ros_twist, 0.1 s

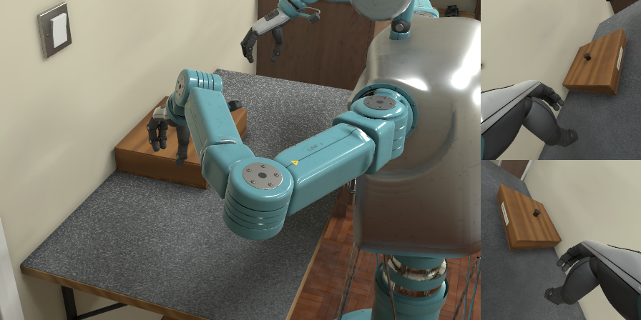R 515 -332 161, 10 0 -99, 82 57 8, 50, tips 15 14 124, 22 79 125, 4 79 126. L 504 249 179, 9 0 -100, -85 52 -8, 56, tips 15 -11 124, 21 -82 125, 4 -82 125. Base. Camera -25 1221 845, 31 -79 -53, -93 -37 1

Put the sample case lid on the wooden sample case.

finished: true
